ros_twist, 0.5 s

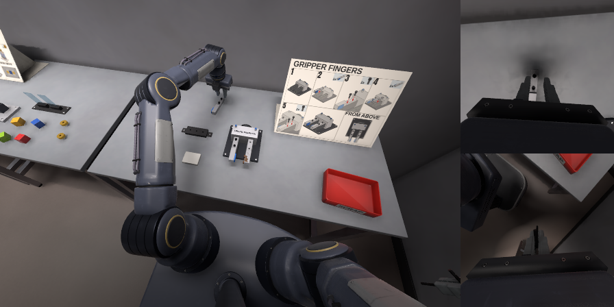R 98 -424 198, 0 -1 -100, 64 -77 0, 4. L 716 216 58, 24 -3 -97, -14 -99 0, 27. Base. Head 13 58. Camera 40 16 644, 51 12 -85, 23 -97 0

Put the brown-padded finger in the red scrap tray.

right_twist: {linear: {x: -0.001, y: 0.000, z: 0.000}, angular: {x: 0.00, y: 0.00, z: 0.00}}
right_gripper: {position: 0.000}
left_twist: {linear: {x: -0.167, y: -0.102, z: 0.100}, angular: {x: 0.00, y: 0.01, z: 0.08}}
left_gripper: {position: 0.036}
cmd_vel: {linear: {x: 0.000, y: 0.000}, angular: {z: 0.000}}
head: {pan: 0.00, tilt: 0.00}
